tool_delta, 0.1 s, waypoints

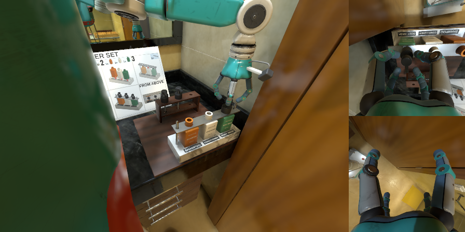R 368 -219 -372, 49 83 27, 47 1 -88, 126, tips 0 -73 123, 72 0 123, 0 72 123, -72 0 123. L 179 224 382, 2 100 1, -37 1 -93, 44, tips 0 29 123, 28 0 123, 0 -28 123, -28 0 124. Base. Head 58 38. Camera 406, 0 62 79, 100 0 0

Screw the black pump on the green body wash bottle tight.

R500500500 L499500518500500500501t500500500i501500500m500499500r499500500 B500500500
